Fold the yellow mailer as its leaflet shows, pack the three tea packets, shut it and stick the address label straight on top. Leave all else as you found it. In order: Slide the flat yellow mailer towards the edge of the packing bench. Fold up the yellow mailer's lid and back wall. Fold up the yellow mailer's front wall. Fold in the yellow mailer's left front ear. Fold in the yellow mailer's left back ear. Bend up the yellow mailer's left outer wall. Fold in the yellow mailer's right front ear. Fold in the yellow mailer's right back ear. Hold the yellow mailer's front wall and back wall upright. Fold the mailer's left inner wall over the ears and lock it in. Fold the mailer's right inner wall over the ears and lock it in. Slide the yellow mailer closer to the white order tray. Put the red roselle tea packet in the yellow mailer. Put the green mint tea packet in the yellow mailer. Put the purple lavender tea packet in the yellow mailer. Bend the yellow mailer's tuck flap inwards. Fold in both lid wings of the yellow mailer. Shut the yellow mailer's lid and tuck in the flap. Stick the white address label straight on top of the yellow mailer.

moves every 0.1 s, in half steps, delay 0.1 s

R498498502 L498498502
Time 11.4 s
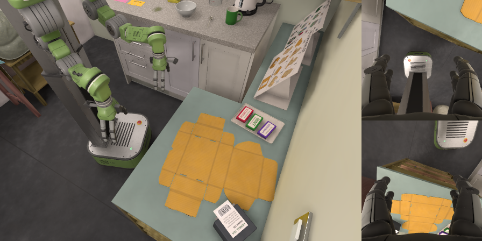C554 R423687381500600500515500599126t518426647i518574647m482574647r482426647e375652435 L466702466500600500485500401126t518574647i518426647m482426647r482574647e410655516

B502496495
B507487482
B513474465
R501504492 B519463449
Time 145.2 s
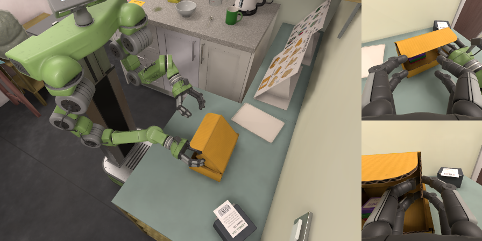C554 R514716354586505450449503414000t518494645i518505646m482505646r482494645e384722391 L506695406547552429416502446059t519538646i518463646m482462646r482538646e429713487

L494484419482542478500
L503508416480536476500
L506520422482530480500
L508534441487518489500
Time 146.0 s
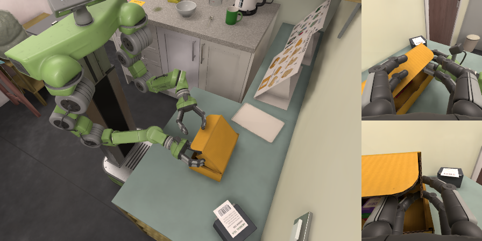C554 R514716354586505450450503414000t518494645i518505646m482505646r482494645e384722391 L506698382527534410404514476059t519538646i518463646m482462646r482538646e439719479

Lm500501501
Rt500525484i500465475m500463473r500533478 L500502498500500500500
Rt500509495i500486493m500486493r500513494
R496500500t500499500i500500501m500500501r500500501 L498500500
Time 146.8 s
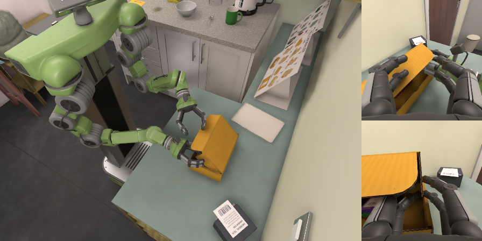C554 R514716354586505450450504414001t518491646i518508647m482509647r482492646e383722391 L506698382527534410404514476059t519538646i518463646m482462647r482538646e439720479

R464498520496496502500t500488501i500514500m500513499r500488501
R436498536494492503500t500484501i500518500m500520498r500484501
R420498538t500482500i500519500m500521499r500481500 Lm500499500
R421496530500498504500t500482500i500518500m500518500r500480500e420494492
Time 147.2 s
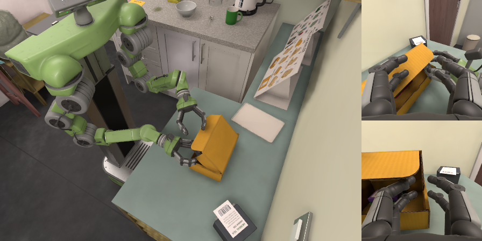C554 R505717359588506453452501412029t518477646i518523646m482524646r482479646e375721391 L506698382527533410404514476059t519538646i518463646m482463647r482538646e439720479

R443486504506500517500t500488500m500511501e452490501
R470476479515500532500
R485468466522500538500
R492466459527500547500
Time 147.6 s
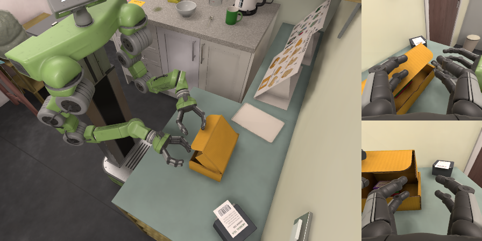C554 R494714358586522454453500412058t518462646i518537646m482538647r482463646e365717391 L506698382528533410404514476059t519538646i518463646m482462647r482538646e439720479

R499458452531500555500
R513450451532498560500
R525448448534498560500
R535448449531498555500e677428436
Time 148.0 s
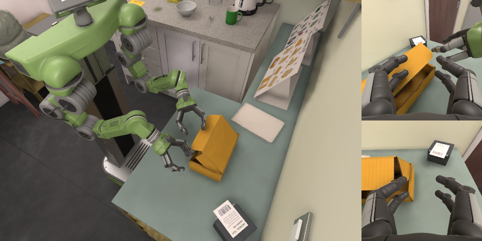C554 R495707348569562463453500412059t518462646i518537646m482538647r482462646e384708393 L506698382528533410404514476059t519538646i518463646m482462647r482538646e439720479

R541456454525500549500e660432430 Lm500500499e500500500
R548468459522500542500
R554476463518500538500
R564484466517500532500e612426447 Lm500499500e500502500
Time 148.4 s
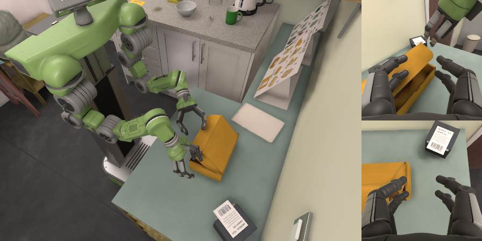C554 R504700338544587477453500412059t518462646i518537646m482538647r482462646e417693380 L506698382528533410404514476059t519538646i518463646m482462646r482538646e439720479

R571490471515500528500
R579496476513500527500
R582500488513500526500 Lm500499501
R585502499514500524500
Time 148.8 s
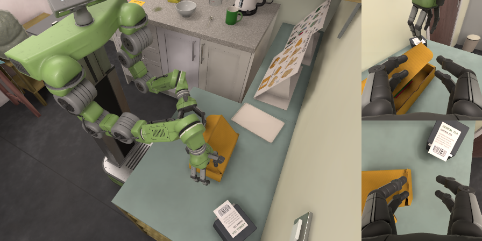C554 R519698333524596487453500412059t518462646i518537646m482538647r482462646e439676370 L506698382528534410404514476059t519538646i518463646m482462646r482538646e439720479

R580506520510500519500e594444484
R574512562505500511500
R564522597
R561526613
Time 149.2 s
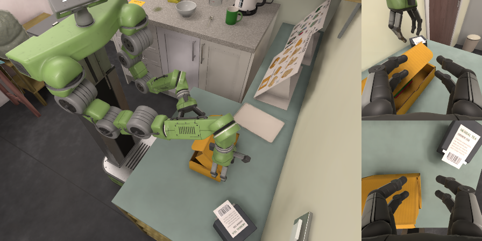C554 R535699340511599494453500412059t518462646i518537646m482538647r482462646e457662367 L506698382528534410404514476059t519538646i518463646m482462647r482538646e439721479

R551532606
R539546588e524528543 Le502500498
R524556565
R510552541
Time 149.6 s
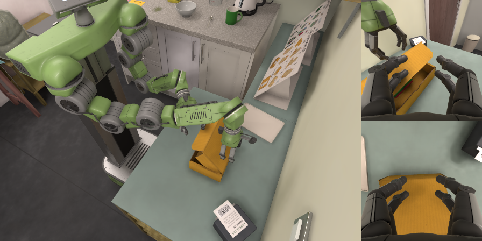C554 R545707360512599493453500412059t518462646i518537646m482538647r482462646e463664377 L506698382527533410404514476059t519538646i518463646m482462647r482538646e439721479

R504536524
R499520512
hold
hold
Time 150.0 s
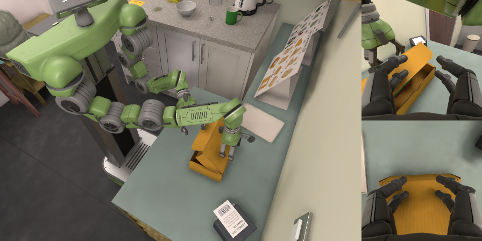C554 R546714365512599493453500412059t518462646i518537646m482538647r482462646e464669380 L506698382528533410404514476059t519538646i518463646m482462647r482538646e439721479

hold
hold
hold
R496498498
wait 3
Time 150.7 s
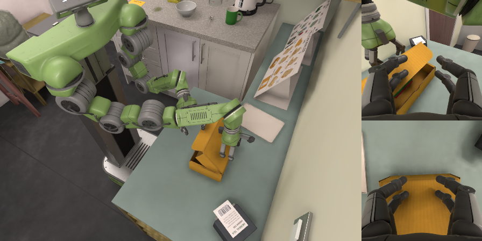C554 R546714365512599494453500412059t518462646i518537646m482538647r482462646e463669380 L506698382528533410404514476059t519538646i518463646m482462647r482538646e439721479

R494502503500498500500 L494526501495500489500
R489506507500496500500 L490550503490502479500
R489506509 L492552503490502481500
R491504505 L498538500491502485500
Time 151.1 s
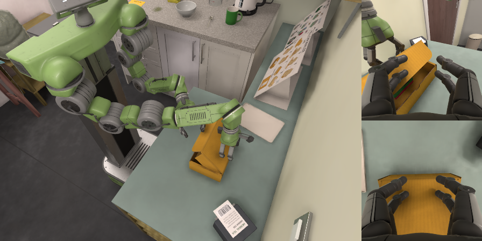C554 R545715366513599494454500411059t518462646i518537646m482538647r482462646e463670380 L505704382530527408405522476059t519538646i518463646m482461647r482538646e435723482

R494504503 L504530496493502487500
R494506501m500499500 L507528495495502487500
R494506501 L507526495495504489500
R492506501500500498500m500498500 L506526497495504489500m500499500
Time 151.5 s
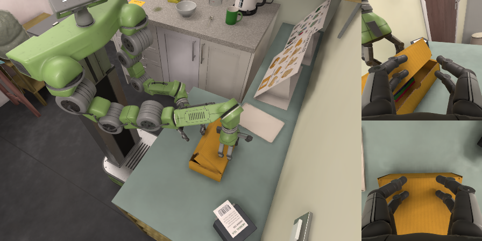C554 R544715366513599494455500411059t518462646i518537646m482539647r482462646e462671381 L506710382531520407407529476059t519538646i518463646m482463646r482538646e431725485

R492506503498500498500 L507524495495502487500
R492506503498502496500 L507522495495502487500
R490508503498502496500 L502526496495502489500
R487512505496500496500r500500501 L498530500495502489500m500497500
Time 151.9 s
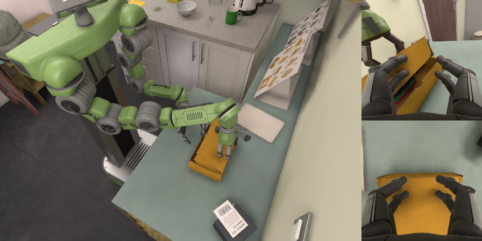C554 R543716366515599492454500411059t518462646i518537646m482538646r482462646e460674381 L508715381531515406410536476059t519538646i518463646m482464646r482538646e430727486

R487514505497500494500 L494530501495500491500m500496501
R487516505497500494500 L492528503m500495501
R487516505497500494500 L490524503498502498500
R487518507496500496500 L490518503m500494501
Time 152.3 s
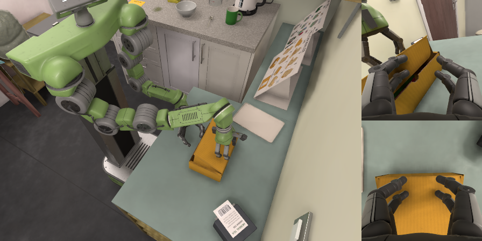C554 R542717367520597490454500411059t518462646i518537646m482538646r482462647e456678382 L506722382531511406412540475059t519538646i518463646m482464646r482538646e427727488

R489520505496500496500 L490508503m500494501
R489524505496500496500 L490500503m500493501
R489526505 L490494503
R492528503498500500500 L489490507500498500500
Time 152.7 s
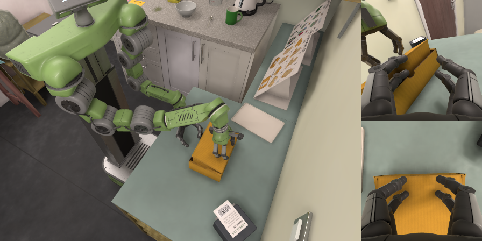C554 R541719368525596488454500411059t518462646i518537646m482538646r482462647e453682383 L504724383531511405412540476059t519538646i518463646m482464647r482538646e425727490

R492530503 L493478525505492509500m500492500
R492532503 L500466542510484519500
R494530501 L512466539517472532500m500493500
R496526500m500500501 L521470528522464542500m500502500
